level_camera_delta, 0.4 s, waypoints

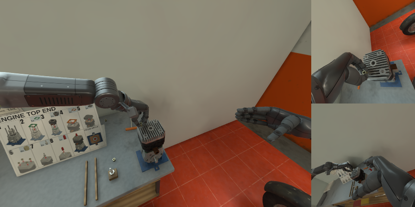R 304 268 252, -97 17 -14, -14 6 99, 96, tips 15 -12 123, 21 106 124, 4 106 125, -13 107 122, -28 104 102. L -65 383 360, -1 100 0, -70 -1 -71, 4, tips 15 -35 124, 24 -54 125, 6 -53 125, -10 -43 56, -22 -42 51. Base. Camera 639, 0 61 80, 100 0 0

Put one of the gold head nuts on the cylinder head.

R500500500500499500500t500500500m500500500r500500500 L501502500500575500496t501487496i499506498m501505498r500500500l501500500 B500500500
